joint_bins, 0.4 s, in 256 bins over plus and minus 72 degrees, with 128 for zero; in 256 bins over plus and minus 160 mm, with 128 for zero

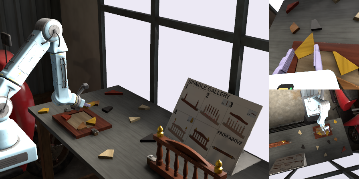R joints -13 42 -5 140 12 -71 -156, 540 90 78, 82 22 -53, 25 -97 -1, 57. Torso joints 537. Base. Camera -261 -1470 842, 54 76 -36, 81 -58 -1

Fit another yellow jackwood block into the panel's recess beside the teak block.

103 128 127 132 193 133 132 178 128 128 128 128
